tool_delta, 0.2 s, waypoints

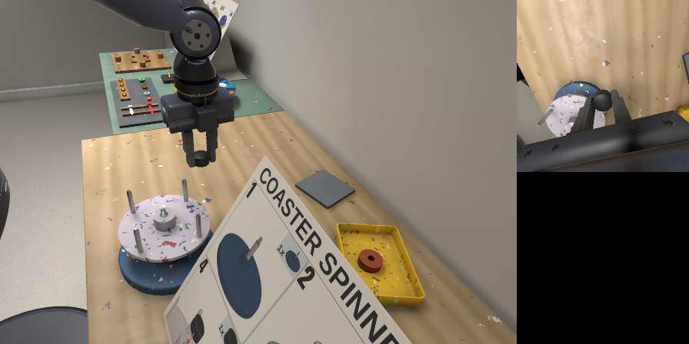R -84 353 513, 0 100 0, 88 0 48, 29. Base. Camera 496, 4 60 80, 100 -6 0

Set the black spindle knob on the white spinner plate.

R474465487501500483488 B500500500
